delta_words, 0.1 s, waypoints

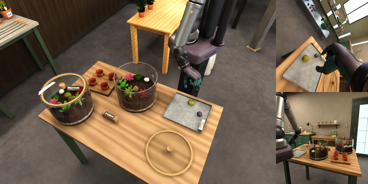R 279 782 709, -7 95 -29, 92 -5 -39, 31, tips 15 15 125, 15 78 126, 6 43 74, -10 40 66, -21 39 60. Base. Camera 930, -3 75 66, 100 4 0

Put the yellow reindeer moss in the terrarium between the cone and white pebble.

R right 20 down 78 near 9 tipnear 6 ccw 9 tipleft 5 close 1t500500500i500500500m500500500r500501499l500501499 B500500500
